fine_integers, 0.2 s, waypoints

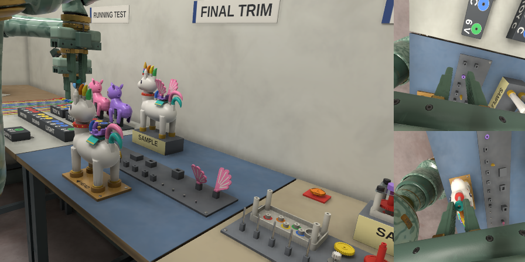R 374 77 264, 0 -1 -100, 100 -5 0, 15. L 482 289 181, 0 0 -100, 100 -7 0, 25. Base. Camera -50 -652 355, 77 59 -25, 62 -78 8
37446,7667,26361,22746,21587,-144,1500,48198,28856,18108,22935,21442,-20,2534,0,0,0

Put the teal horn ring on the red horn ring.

37457,7670,25721,22741,21588,-145,0,48198,28855,18104,22935,21444,-20,2534,-9,-3,2
